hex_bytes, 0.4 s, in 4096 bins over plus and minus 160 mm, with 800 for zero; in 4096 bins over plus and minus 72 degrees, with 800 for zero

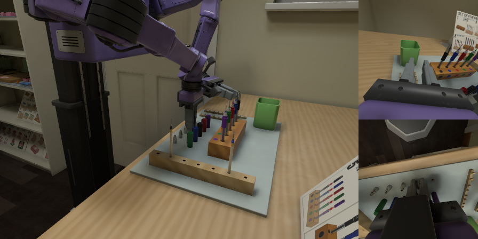R 46 308 726, 0 100 0, 42 0 91, 12. L 200 224 814, 74 21 -64, -65 0 -76, 24. Base. Camera 333, 1 37 93, 100 -2 0

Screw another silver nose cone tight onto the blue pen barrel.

7587F64887F5807696FFF7EE9D2881800800800BF7800800800
